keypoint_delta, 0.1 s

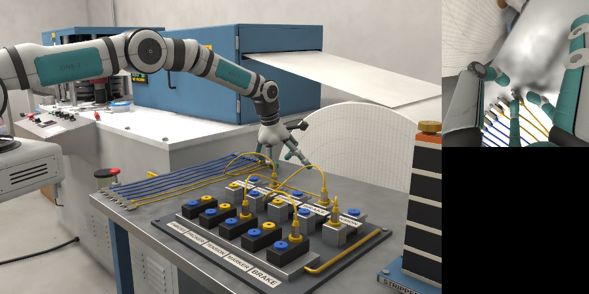R 181 371 1169, 23 96 17, -89 28 -36, 40, tips 0 -28 133, 113 -37 129, 16 23 133, -17 21 132, -113 -36 129. Base. Camera 1189, -1 26 97, 100 3 0

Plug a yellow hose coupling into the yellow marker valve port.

R504499493503499501495502497t500500500i500500500m500500500r501503501l500500500 B500500500
